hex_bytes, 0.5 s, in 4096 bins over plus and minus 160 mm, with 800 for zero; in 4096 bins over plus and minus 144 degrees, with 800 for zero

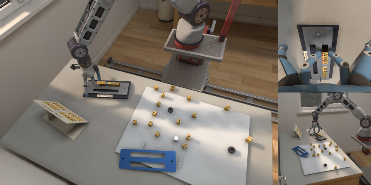R -312 713 590, 0 100 3, 8 -3 100, 126, tips 18 -98 131, 18 104 128, -18 16 150, -18 -16 149. Camera 758, -7 82 57, 100 8 0

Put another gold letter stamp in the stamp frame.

8008008008008008000008008008008008008008007FD7E580081A7E3
